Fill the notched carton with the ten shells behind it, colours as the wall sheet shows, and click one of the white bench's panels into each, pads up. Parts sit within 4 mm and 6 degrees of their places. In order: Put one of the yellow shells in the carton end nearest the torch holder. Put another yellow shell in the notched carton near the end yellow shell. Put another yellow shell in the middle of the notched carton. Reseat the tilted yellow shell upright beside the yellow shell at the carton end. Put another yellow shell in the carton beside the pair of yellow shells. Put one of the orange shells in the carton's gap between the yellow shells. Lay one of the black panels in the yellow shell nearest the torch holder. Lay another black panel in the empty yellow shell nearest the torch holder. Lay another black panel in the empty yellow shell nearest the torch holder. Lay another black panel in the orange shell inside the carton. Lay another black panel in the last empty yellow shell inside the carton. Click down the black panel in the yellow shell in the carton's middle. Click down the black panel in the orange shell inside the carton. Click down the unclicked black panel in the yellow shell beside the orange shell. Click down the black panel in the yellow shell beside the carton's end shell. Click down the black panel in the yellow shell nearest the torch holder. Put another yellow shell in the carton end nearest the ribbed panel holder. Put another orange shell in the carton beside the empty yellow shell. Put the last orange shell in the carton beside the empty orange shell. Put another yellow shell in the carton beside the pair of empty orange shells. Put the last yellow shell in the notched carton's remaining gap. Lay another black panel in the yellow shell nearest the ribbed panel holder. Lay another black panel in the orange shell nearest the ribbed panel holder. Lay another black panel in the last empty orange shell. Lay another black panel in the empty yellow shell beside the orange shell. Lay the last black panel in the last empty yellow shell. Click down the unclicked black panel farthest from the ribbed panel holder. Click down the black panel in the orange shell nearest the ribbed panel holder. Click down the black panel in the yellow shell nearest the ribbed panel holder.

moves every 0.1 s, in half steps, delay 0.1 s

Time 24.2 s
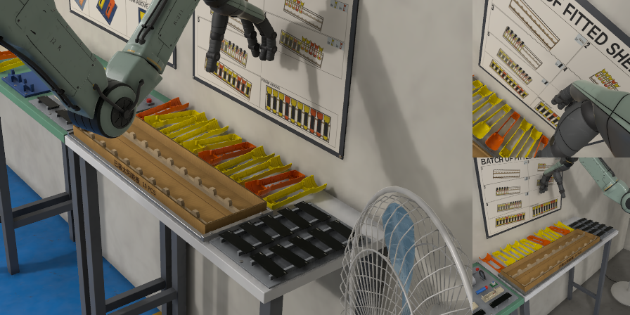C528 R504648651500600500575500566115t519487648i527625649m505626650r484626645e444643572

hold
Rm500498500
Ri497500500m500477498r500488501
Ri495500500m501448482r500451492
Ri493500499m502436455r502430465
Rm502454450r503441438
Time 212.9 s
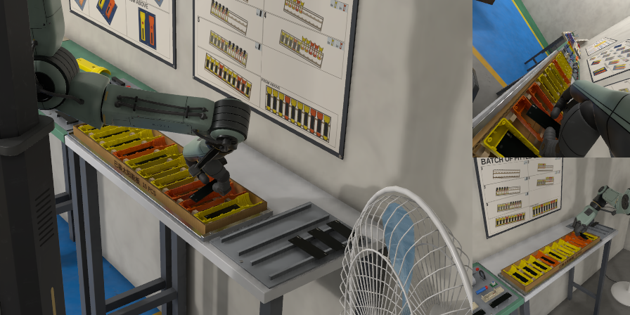C528 R493708613527593523439498579010t522535629i524576631m508553581r487550571e417635586

R498524500498500498500
hold
R500504500
hold
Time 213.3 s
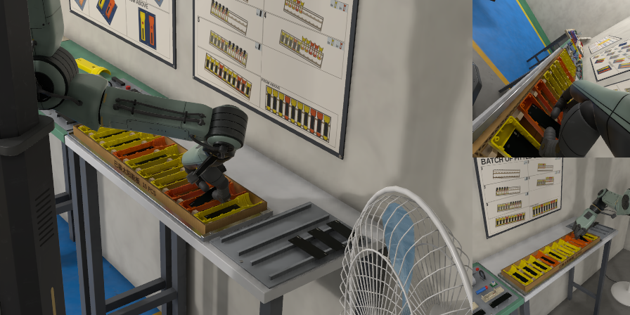C528 R493711613528593522439499579010t522535629i524576631m508553581r487550571e417635586

hold
Rt500502499i500497499
Rt500501500i500499500
Rt500499500i500501500
hold
Rt500499500i500502500
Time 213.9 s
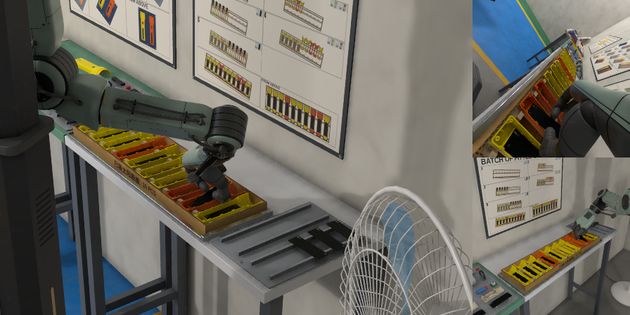C528 R493711613528593522439499579011t522535629i524576631m508553581r487550571e417635586

Rt500498500i500502500
Rt500497500i499504500m500499504r500499504
Rt500498500m500499506r500499506
Rm500500506r500499506
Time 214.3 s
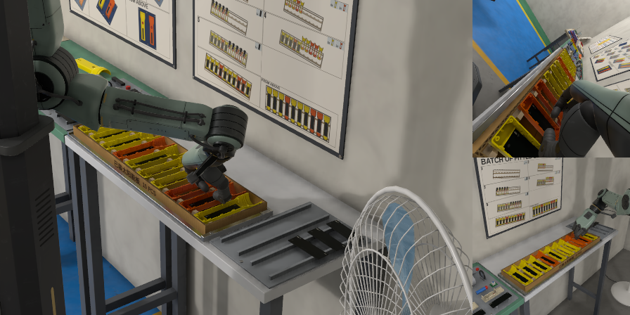C528 R493711613528593522439499579015t522532629i523579631m508552584r487549574e417635586

Rm500500504r500500504
R500496500
R502480500500502500500m500500502
R508466493500508502500r500500501
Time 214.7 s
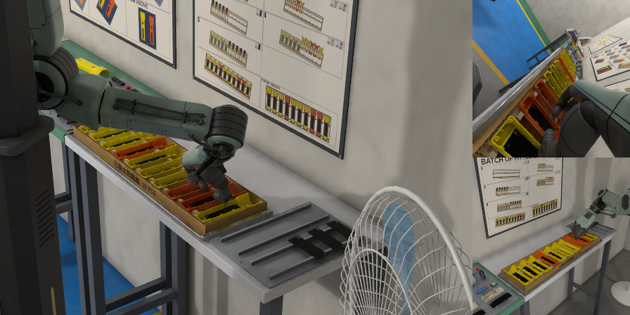C528 R493710613528593522439499580015t522532629i523581631m508552589r487549579e416635586

R527470476498524506500
R547482459497540510500
R567494444497556512500
R578500435499568514500
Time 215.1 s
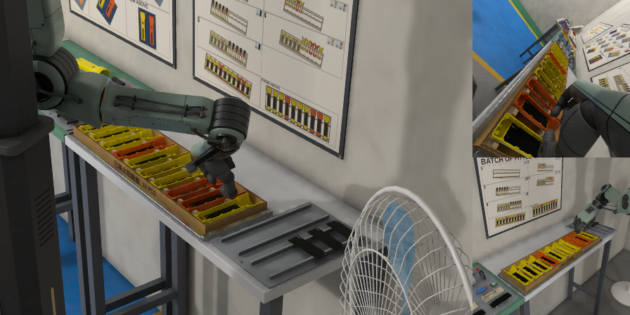C528 R501705606527595515459498591016t522532629i523581631m508552590r487549580e420635585

R584500428501572516500
R585500426501572516500
R583500426503572514500
R583500426505574514500
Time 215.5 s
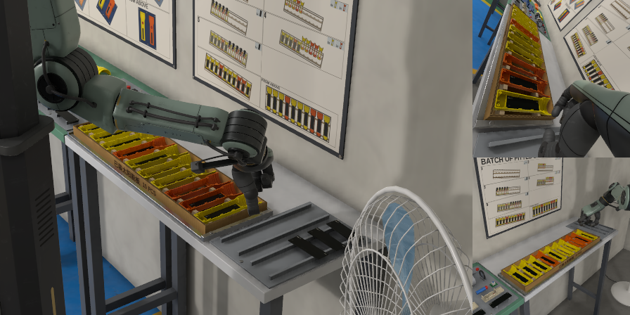C528 R518706589519598503512495599016t522532629i523581631m508552590r487549580e429634581

R583502426507572512500
R581502427509570509500
R570504437508560507500
R555506450506548504500
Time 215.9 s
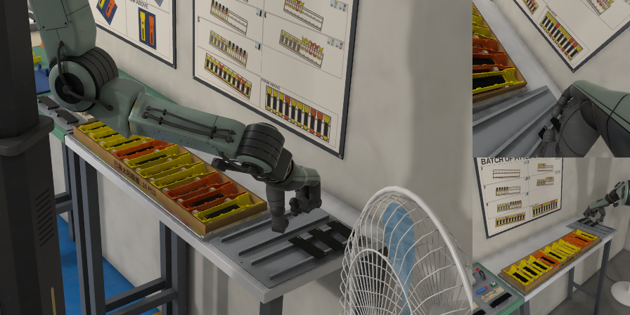C528 R536706573510599502562492578016t522532629i523581631m508552590r487549580e439632575

R534514468504532502500
R517522483502516500500
R508516493498506498500
R502506500498502498500
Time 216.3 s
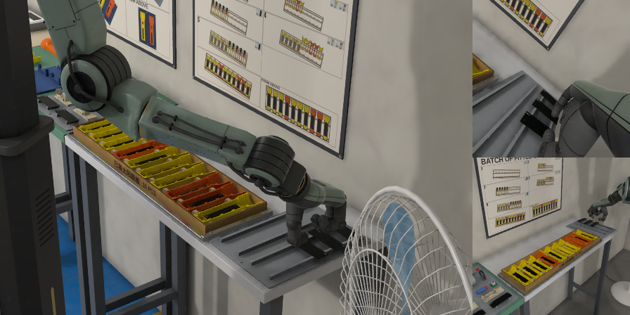C528 R542710567508600504576491564016t522532629i523581631m508552590r487549580e442630574

hold
hold
R498516502
R498534500
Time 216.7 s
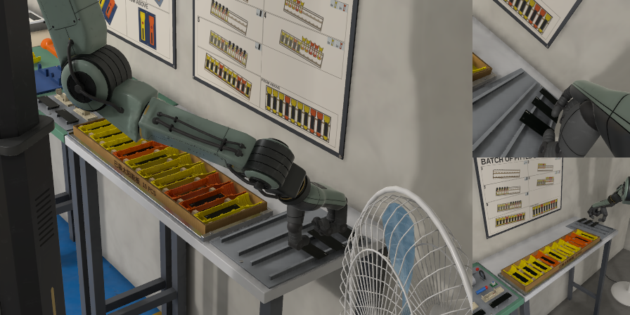C528 R543710567509600503577491564016t522532629i523581631m508552590r487549580e442630574

R500534500
R500526500
R500514500
hold
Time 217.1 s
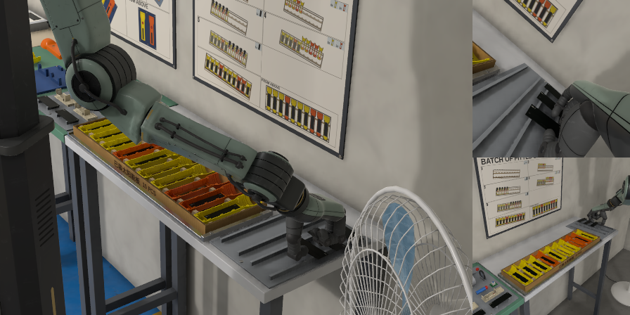C528 R542717567509600503577491564016t522532629i523581631m508552590r487549580e444630573

hold
Rt500502500i500498500
Rt500505500i501495500
Ri501495500
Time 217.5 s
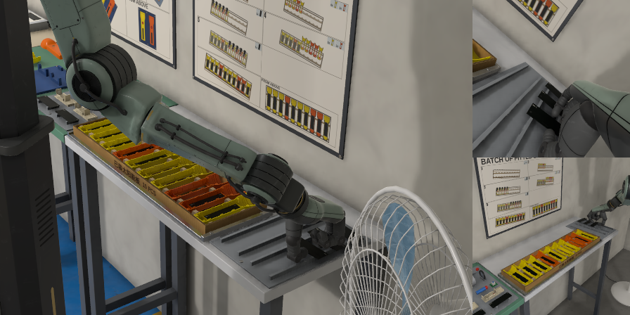C528 R542717567509600503577491564014t522533629i523580631m508552590r487549580e444630573

Ri501495500
Rt500498499i500499499
Rt500500499i500497498m500500498r500500499
Rt500502499i500497498m500500496r500500496
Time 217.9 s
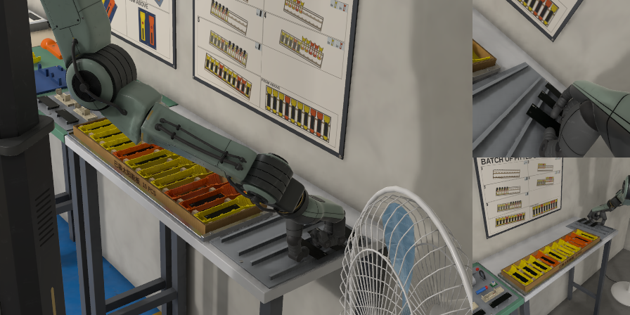C528 R542717567509600503577491564011t522534628i524576630m508552589r487549579e444630573

Rt501504499i501496499
R500498500t501505498i501495498m500500496r500500496
R500496500i501494498m500500496r500500497
R500492500t500505499i501494498m500500496r500500497
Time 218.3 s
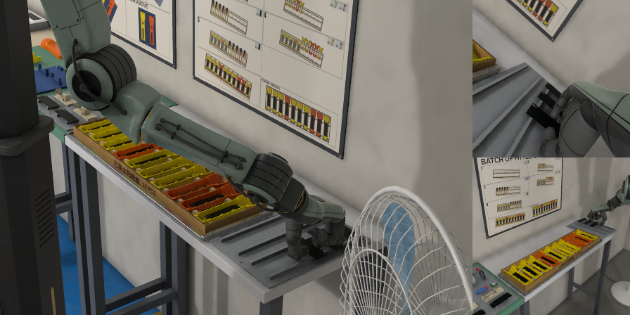C528 R542717567509600503577491564010t523535628i524576631m508553584r487549574e444630573

R500474500m500500496r500500497
R496458502500496500500m500500496r500501497
R485446515498488498500t499504499i500495498m500500496r500501497
R466446532496476498500
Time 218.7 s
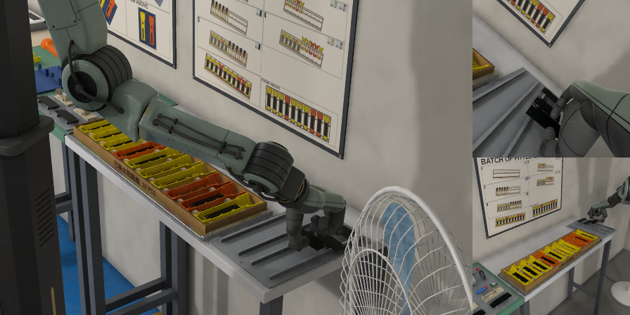C528 R541708569510599503574491567010t523535629i524575631m508553579r487550571e440631575

R443464556494458494500t500503498i501496498m500500501r500501500
R425488575492444493500
R415500584491438491500
R413500584493436490500m500500502r500499501
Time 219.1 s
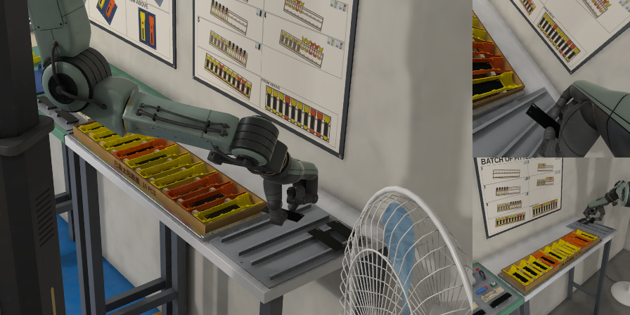C528 R527703583515599500543493590009t523535629i524575631m508553580r487551570e429634580

R411498584495434490500
R411498582497434488500
R413500582499434488500
R413500582501436490500
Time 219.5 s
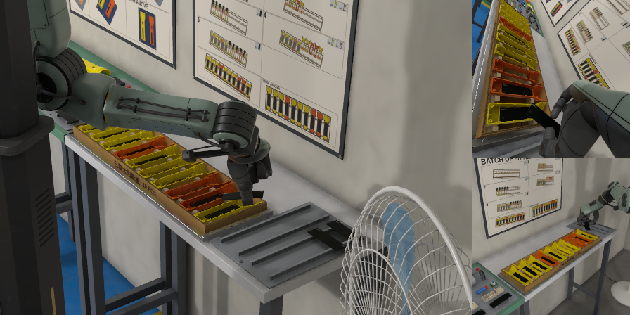C528 R508703601523597506496495600009t523535629i524576631m508553581r487550571e418635585

R413500582503436490500
R417500580503438490500
R426502569505444490500
R439506556506454494500
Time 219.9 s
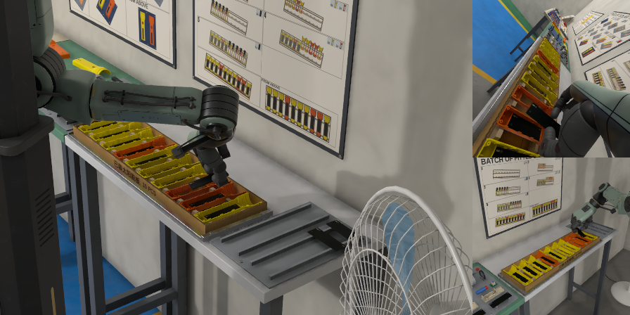C528 R490702618527595518452497588009t523535628i524576631m508553581r487550571e409635586

R460516537504470496500
R481522519504484498500
R493516508504492500500
hold
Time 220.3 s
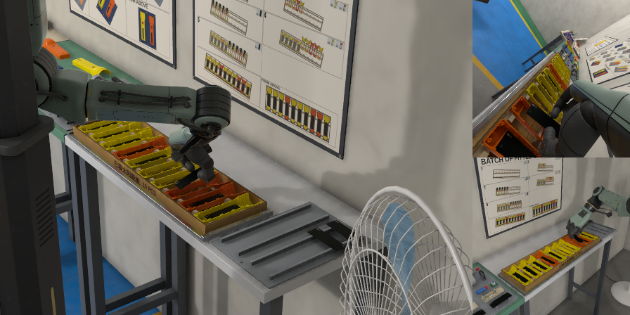C528 R485706624526594524439496579009t523535628i524576631m508553581r487550571e408635586

hold
hold
R500510500500498500500
R502522500502494500500
R502526500
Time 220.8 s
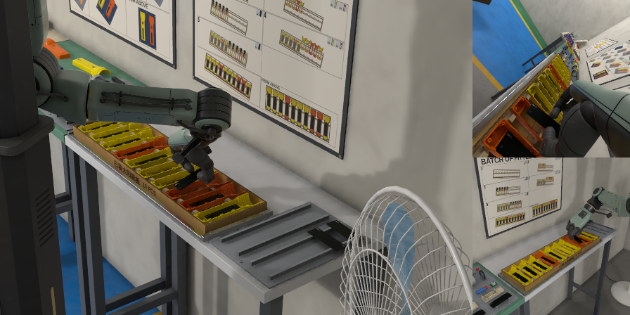C528 R485707624525594525438496578009t523535628i524576631m508553581r487550571e410635586

R502522500
R500512500500500498500
hold
R498500500
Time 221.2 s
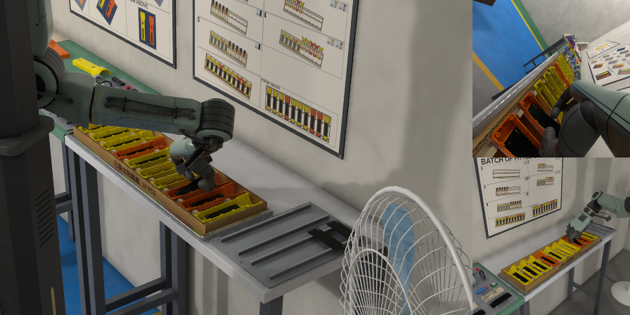C528 R485711624525593526437496577009t523535628i524576631m508553581r487550571e411635586

hold
Rt499502499i500497498
Rt500501500i500499500
Rt500499500i500501500
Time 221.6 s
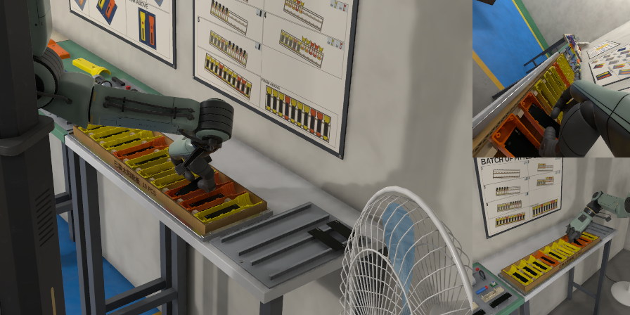C528 R485711624526593526437496577010t523535629i524576631m508553581r487550571e411635586

hold
Rt500498500i500501500
Ri500502500
Rt500497500i499504500m500500504r500499504
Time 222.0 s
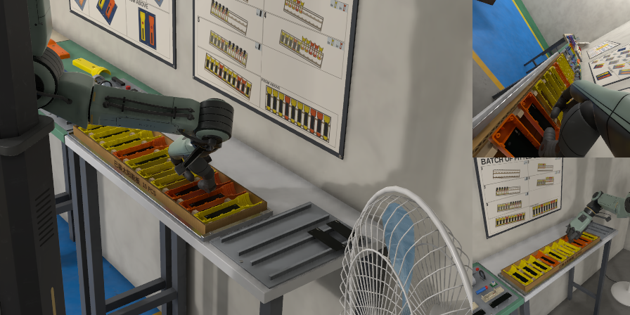C528 R485711624526593526437496577012t523534629i524577631m508553581r487550571e411635586

Rt500498500m500500506r500499506
Ri499502499m500500506r500499506
Rm500500504r500500504
R500496500m500500503
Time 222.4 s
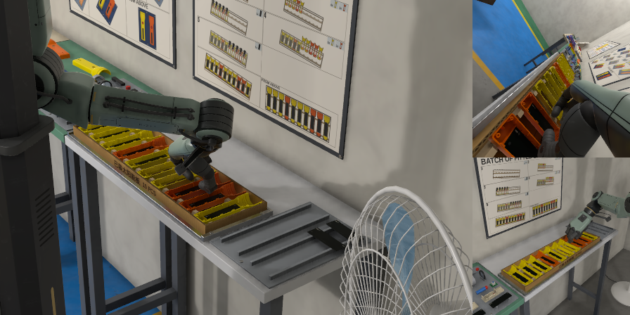C528 R485711624526593526437496577016t523532629i523580630m508552588r487548578e411635586

R504480498500502500500r500500502
R510466493498506502500
R531470478498522504500
R556482462497538508500
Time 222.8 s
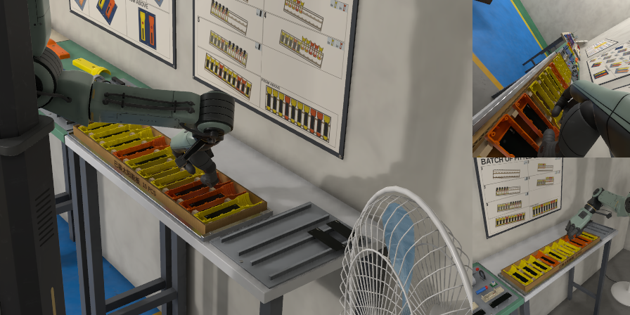C528 R488706622526594523443496582016t523532629i523580630m508552589r487548580e411635586

R577494449497550510500
R590500438497560512500
R594502434497564514500
R596500434499564512500
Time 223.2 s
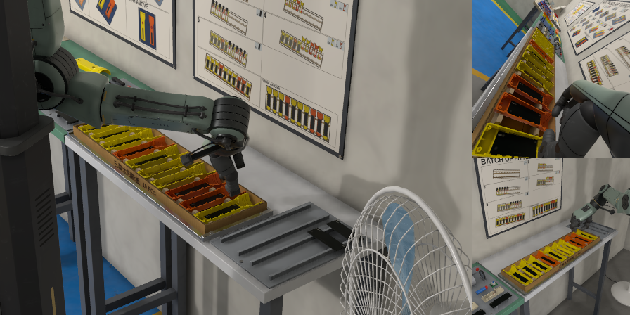C528 R507705608524597510483494598016t523532629i523580630m508552589r487548580e420635585

R596500434499564512500
R594500434501564512500
R596500432503564510500
R596502432505564510500
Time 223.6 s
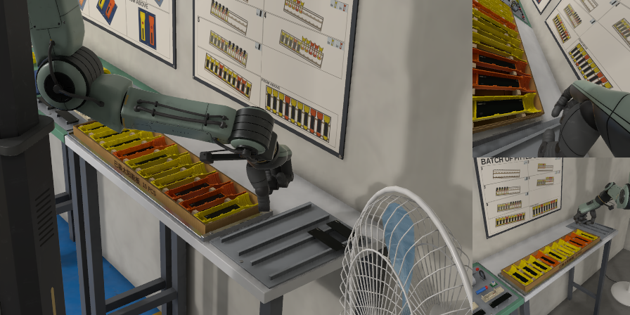C528 R527706593517599502531492595016t523532629i523580630m508552589r487548580e431634581

R596502432505564510500
R592500434507562508500
R580502441506554506500
R565508452504544504500
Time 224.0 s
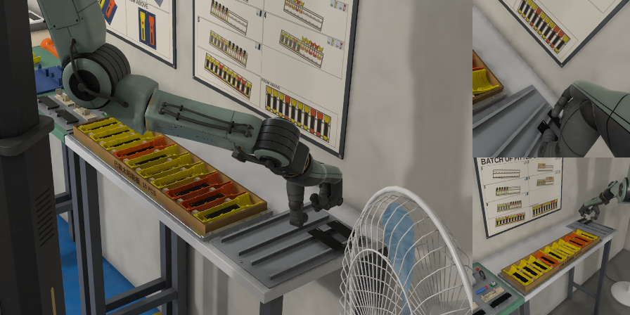C528 R546706579509600502570492571016t523532629i523580630m508552590r487548580e444630576

R542516469502530502500
R521522485500516500500
R508516495500506498500
hold
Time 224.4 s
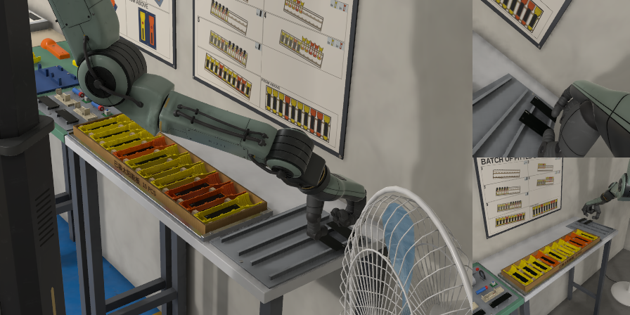C528 R553710574508600503580492560016t523532629i523580630m508552589r487548580e449628575

hold
hold
hold
R500518500
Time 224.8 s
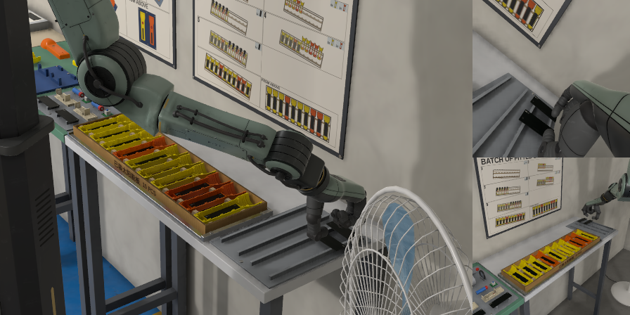C528 R553710574509600503580491560016t523532629i523580630m508552589r487548580e448628575

R500536500
R500536500
R500526498
R500512500
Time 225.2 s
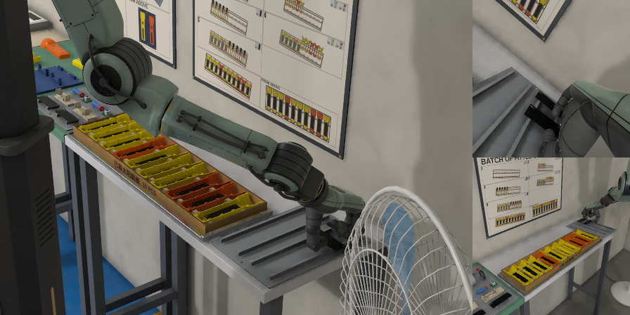C528 R553717574509600503580491560016t523532629i523580630m508552589r487548580e452627574

R498504500
hold
hold
Rt499502500i500499500
Rt500505500i501495500
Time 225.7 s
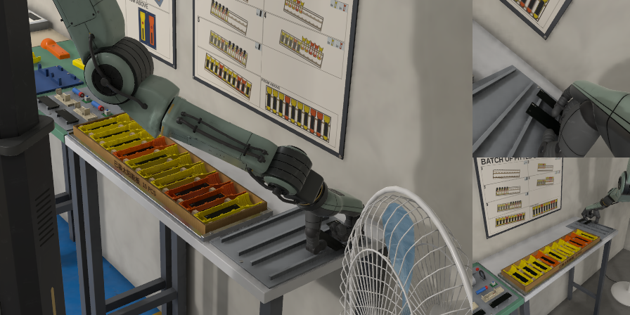C528 R553717574509600502580491560015t523532629i523580630m508552589r487548580e452627574

Rt500505500
Ri500495500
Rt500498500i500499500
Rt500500499i500497499m500500499r500500499
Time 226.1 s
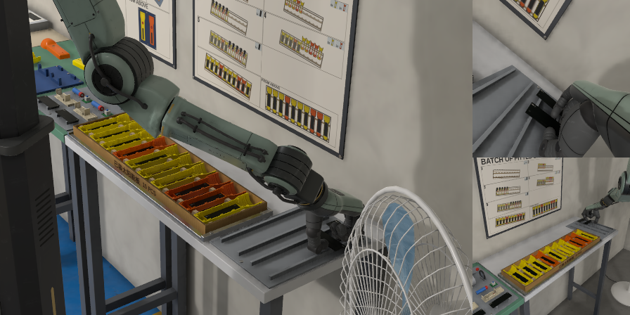C528 R553717574509600502580491560011t522534629i523577631m508552589r487548580e452627574

Rt500502498i501497498m500500496r500500496
Rt500504499i501496499
R500498500m500500496r500500496
R500496500m500500496r500501497
R500492500i500496498r500501497
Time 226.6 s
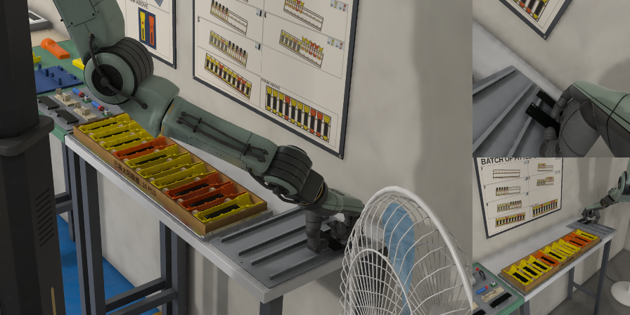C528 R553717574509600502580491560009t522536628i524576631m508552585r487548575e451627574

R500474500t500503499i500496498m500500497
R498456502500498500500
R481446515498488498500
R460446533496476498500
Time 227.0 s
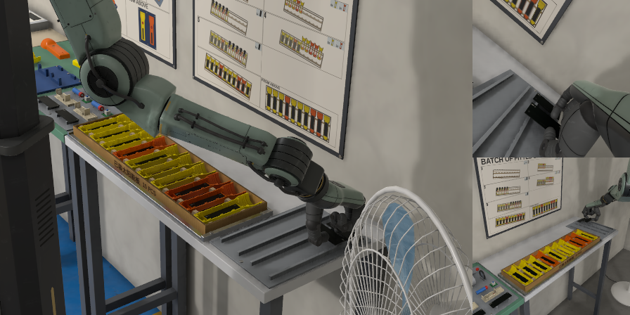C528 R552710575509600502579491561009t522535629i524575631m508553581r487549573e446629575

R435466554494462496500
R416488570494450494500
R405498578493444492500
R403498578493444492500
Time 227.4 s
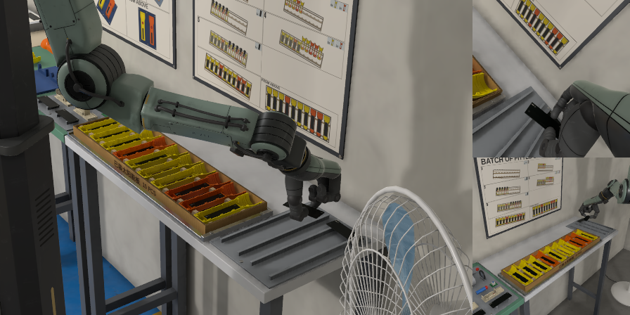C528 R537704587513599500556492582009t522535629i524575631m508552581r487549573e433633581

R403500578495444492500
R405500576497442492500
R405500574497442492500
R405500576499444492500
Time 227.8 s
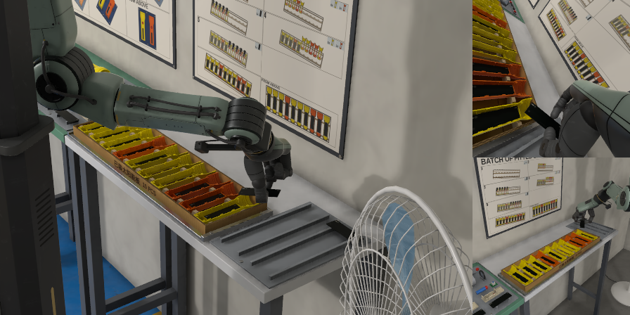C528 R516703604520598502517494598009t522535629i524575631m508552581r487549573e420635585

R405500576501444492500
R405498576501442490500
R405498574503442490500
R406500572503444492500
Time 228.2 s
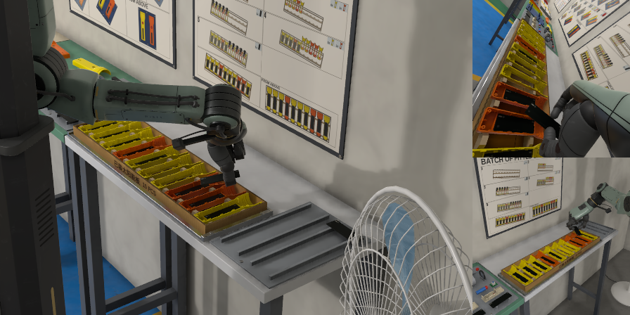C528 R496702621525596511474496597009t522535629i524575631m508552581r487549573e408635586

R416504566504450494500
R431506555506458494500
R454516537506472496500
R475522520504484500500
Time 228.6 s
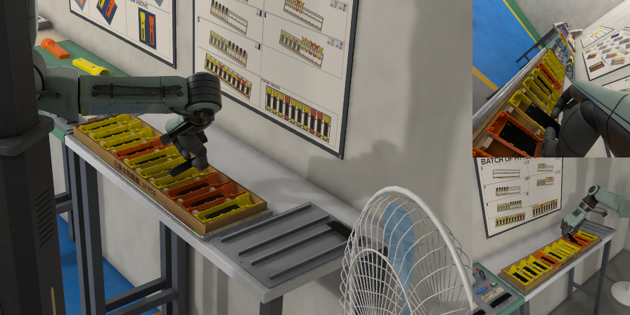C528 R479703634526594521443497582009t522535629i524575631m508552581r487549573e403635584

R489516509
hold
hold
hold
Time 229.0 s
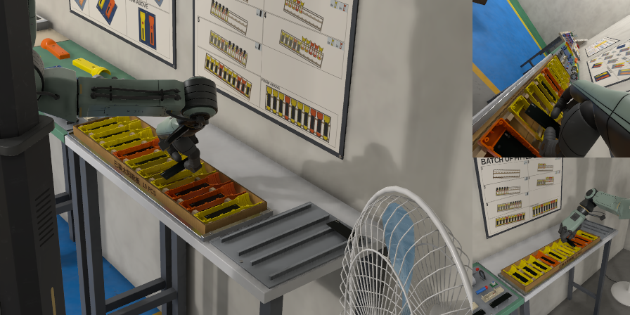C528 R477706636524594523440496580009t522535629i524575631m508552581r487549573e403635584

R500510500496496498500
R500520500492492497500
R500524502
R500524502
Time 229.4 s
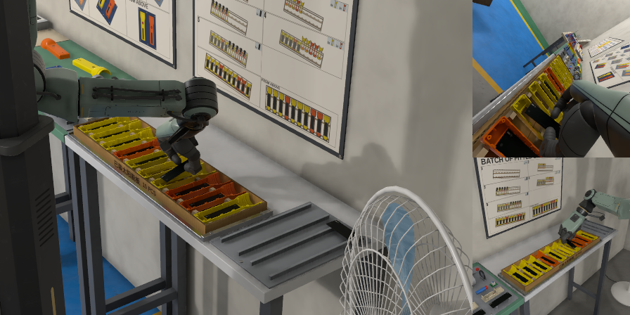C528 R477709636525595521437500578009t522535629i524575631m508552581r487549573e405635584

R500514500
hold
hold
R500500500t500502499i500498499
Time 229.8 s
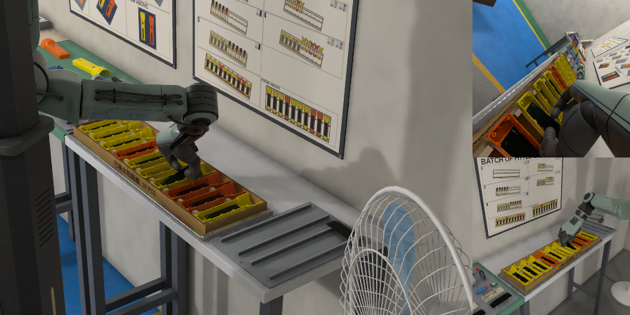C528 R477711636525595521437500577009t522535629i524575631m508552581r487549573e405635584

Rt500499500i500499500
Ri500501500
hold
Rt500499500i500502500
Rt500498500i500503500m500500501r500500501
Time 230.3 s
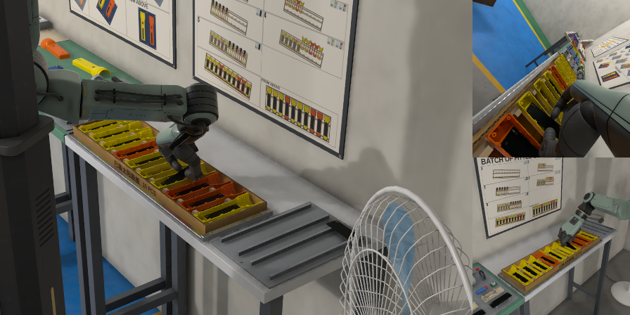C528 R477711636525595521437500578011t522534629i524576631m508552581r487549573e405635584

Rt500497500i499504500m500500504r500499503
Rt500498500m500500506r500499505
Rm500500506r500499505
hold
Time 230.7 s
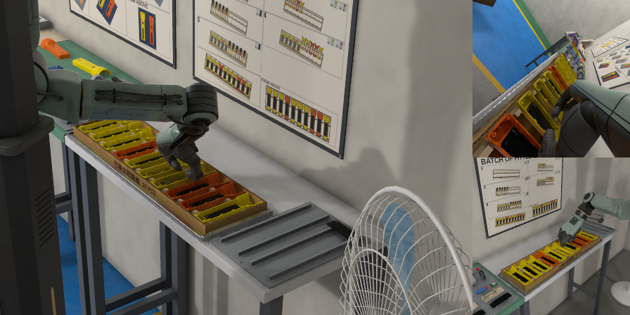C528 R477711636525595521437500578016t522532629i523580631m508552586r487548577e405635584

R502490498m500500502r500500502
R504470498500502500500
R521464487498512502500m500500501
R550476469498528506500
